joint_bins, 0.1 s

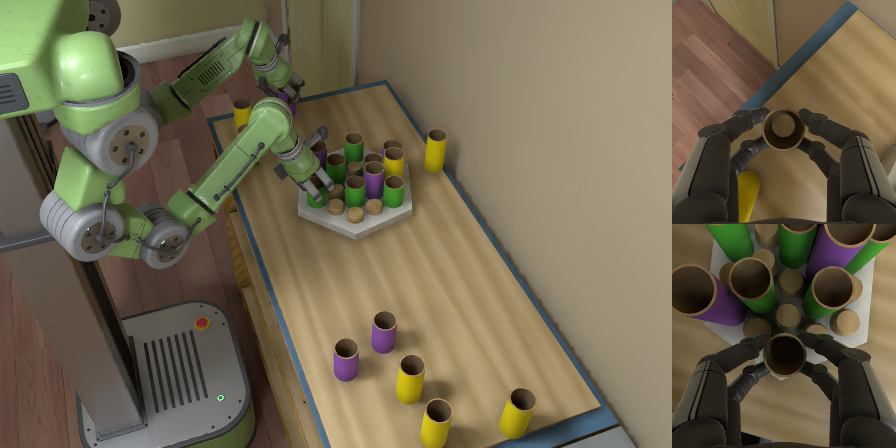R joints -26 -33 63 86 138 115 -122, 458 -33 82, 38 11 -92, 32 -95 2, 29, tips 19 -22 145, 18 23 145, -18 22 145, -18 -21 146. L joints 4 -26 55 93 120 122 -99, 484 299 103, 35 32 -88, 68 -73 0, 30, tips 18 22 146, 18 -24 146, -18 -23 146, -18 21 146. Torso joints 672. Base. Camera 146 -1099 1165, 22 64 -74, 95 -32 0

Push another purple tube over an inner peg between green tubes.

128 128 128 128 128 128 128 28 128 128 128 128 128 128 128 128 128 128 128 128 128 127 131 128 126 131 126 30 128 128 128 128 128 128 128 128 128 128 128 128 128 128 128 128
